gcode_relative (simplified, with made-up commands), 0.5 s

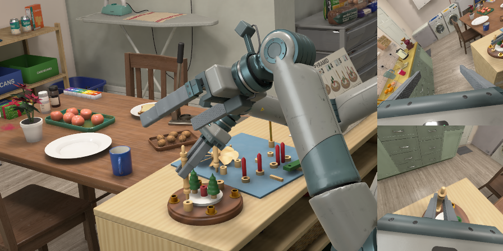R 729 99 148, 51 49 -71, 69 -72 0, 17. L 460 554 491, 86 1 -52, -21 -91 -36, 128. Base. Camera -105 1473 876, 47 -81 -35, -88 -47 -9

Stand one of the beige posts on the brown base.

T1 G91 G1 X0.7 Y0.0 Z-10.7 A-0.5 B-0.1 C0.0 S0.0
